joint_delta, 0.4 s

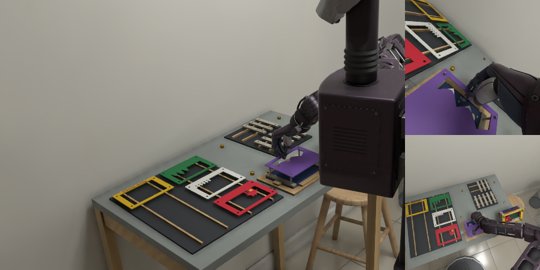R joints 90 89 -127 122 21 -38 84, 392 -352 59, 7 7 -100, 98 -19 5, 6, tips 12 29 104, 17 48 105, 3 48 105, -11 46 102, -23 44 91. Torso joints 680. Base. Camera -226 985 834, 51 -75 -42, -85 -51 -11

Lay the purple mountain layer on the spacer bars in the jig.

R449457483461396523614494t500515495i499491496m501496498r501498500l500501500 B500500500
